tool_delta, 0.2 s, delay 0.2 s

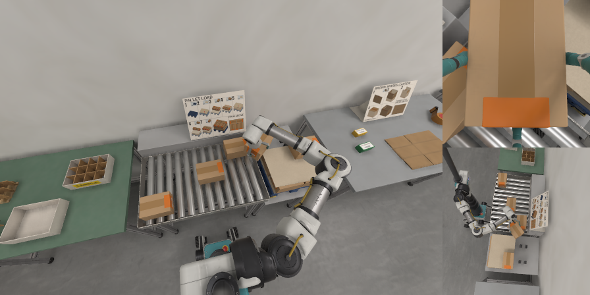R 224 892 580, 26 90 35, 41 23 -88, 123, tips 0 -71 199, 60 37 200, -53 32 200. Base. Head -12 57. Camera 1067, 0 84 54, 100 0 0

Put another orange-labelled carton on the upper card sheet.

R588547545477514552485t500536499i455467495m543475493 B500500500
